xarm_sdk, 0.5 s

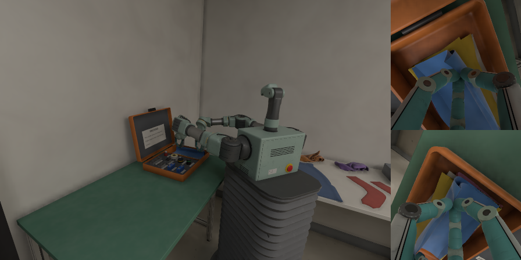R 574 118 71, 14 -5 -99, -69 71 -13, 0, tips 0 -14 145, 6 0 147, -4 1 147. L 703 245 70, 23 -3 -97, 69 -70 18, 2, tips 0 16 144, 4 1 147, -6 1 147. Base. Camera -607 678 622, 88 -38 -28, -39 -92 4
right.set_servo_cartesian([574.3, 117.6, 70.5, -172.4, 3.8, -135.1])
right.set_gripper_position(2)
right.move_thumb(0.0, -14.4, 144.8)
right.move_index(6.2, 0.5, 147.1)
right.move_middle(-4.0, 0.9, 146.5)
left.set_servo_cartesian([702.7, 244.7, 70.0, 169.2, -8.4, 46.2])
left.set_gripper_position(10)
left.move_thumb(0.0, 16.2, 144.3)
left.move_index(4.3, 1.2, 146.7)
left.move_middle(-5.8, 1.2, 146.8)
base.move(0.0, 0.0, 0.0)

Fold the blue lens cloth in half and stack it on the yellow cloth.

right.set_servo_cartesian([580.5, 109.2, 56.5, -170.7, 3.9, -134.4])
right.set_gripper_position(60)
right.move_thumb(0.0, -3.3, 139.5)
right.move_index(-15.4, -9.1, 132.3)
right.move_middle(15.9, -8.9, 132.2)
left.set_servo_cartesian([708.4, 237.0, 57.0, 167.3, -8.6, 46.4])
left.set_gripper_position(85)
left.move_thumb(0.0, 6.5, 139.4)
left.move_index(-16.9, 10.1, 131.2)
left.move_middle(16.3, 9.5, 132.0)
base.move(0.1, -0.2, 0.0)
